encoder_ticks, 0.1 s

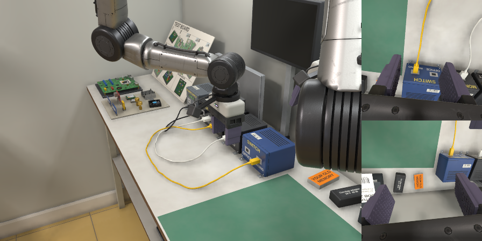R joints -36 12 -6 136 23 -95 26, 170 -190 274, 0 29 -96, 21 94 28, 94. L joints 11 22 -83 107 14 -86 53, 165 29 159, 0 0 -100, 49 87 0, 59. Torso joints 658. Base. Camera -518 -371 604, 70 56 -45, 61 -79 -5
1640,2179,1985,3596,2304,969,2348,94,2177,2302,1104,3262,2206,1068,2649,59,658,0,0,2048

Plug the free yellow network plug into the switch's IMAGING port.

done
